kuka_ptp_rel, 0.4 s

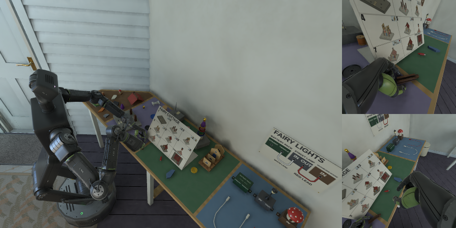R joints 41 63 -15 134 53 -108 119, 449 -326 1121, 46 41 -79, 42 -88 -21, 8, tips 15 30 125, 16 63 125, 6 44 74, -10 40 66, -22 39 60. L joints 59 17 -93 68 81 -13 42, 536 -101 822, -21 -68 -70, -96 29 0, 19, tips 15 -23 124, 15 -71 126, 6 -44 74, -10 -41 66, -21 -39 59. Torso joints 463. Base. Camera 188 -1026 2102, 39 60 -70, 87 -49 7

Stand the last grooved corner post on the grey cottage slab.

R: GRIP(7.7)
L: PTP_REL {A1 -0.57, A2 -0.91, A3 0.04, A4 -1.37, A5 1.34, A6 0.37, A7 -1.80}
L: GRIP(19.4)
